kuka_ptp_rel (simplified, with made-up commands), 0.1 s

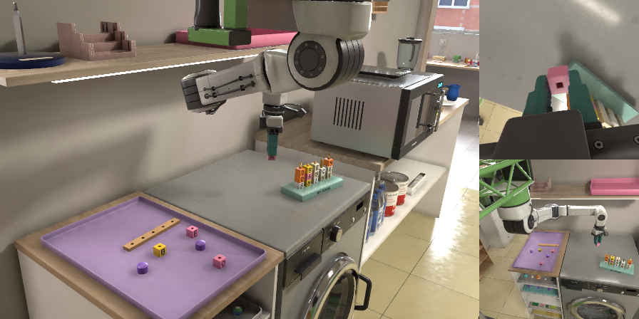R joints -2 70 89 84 -71 -89 -124, 701 -352 165, -1 0 -100, 68 -73 -1, 23. Torso joints 580. Base. Camera -83 704 624, 62 -70 -35, -74 -67 3

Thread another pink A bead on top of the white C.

PTP_REL {A1 3.17, A2 -0.10, A3 -1.04, A4 -1.93, A5 0.49, A6 -0.16, A7 -5.22}
GRIP(14.4)
